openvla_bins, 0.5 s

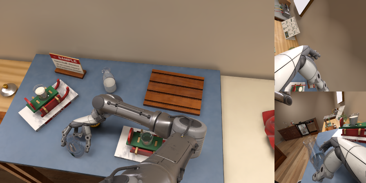R -251 222 995, -22 97 12, -94 -25 22, 83, tips 11 1 134, 25 100 136, 7 100 135, -11 43 70. L -667 -172 562, 74 -48 47, 65 33 -68, 104, tips 9 10 133, 25 -112 135, 6 -113 135, -11 -113 131. Camera 996, -5 -55 -83

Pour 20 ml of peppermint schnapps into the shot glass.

135 98 122 128 128 128 205 128 129 128 128 128 128 128 128 128 128 128 128 128 128 128 128 128 128 255 128 128 128 128 128 128 128 128 128 128 128 128
